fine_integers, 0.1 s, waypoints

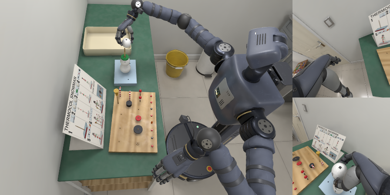R 581 -440 303, -13 47 -87, 97 26 0, 50, tips 15 14 124, 24 79 125, 6 79 125, -10 43 56, -22 42 51. L 462 315 349, 0 0 -100, -92 -38 0, 96, tips 15 12 123, 21 -106 124, 4 -106 125, -13 -107 122, -28 -104 102. Base. Camera 619 469 1090, -12 -53 -84, -99 11 7
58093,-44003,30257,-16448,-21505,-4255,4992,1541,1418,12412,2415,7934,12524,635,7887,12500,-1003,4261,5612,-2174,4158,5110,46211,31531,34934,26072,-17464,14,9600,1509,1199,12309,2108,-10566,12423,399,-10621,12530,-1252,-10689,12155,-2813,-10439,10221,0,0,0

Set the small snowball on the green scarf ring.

58898,-44654,29505,-16475,-21528,-4173,3606,1615,2820,12232,2348,7216,12453,620,7060,12330,-1014,4283,5579,-2123,4116,5149,46172,31553,34943,26067,-17463,10,9600,1509,1197,12310,2108,-10566,12423,399,-10620,12530,-1252,-10689,12155,-2813,-10439,10221,-35,-1,0
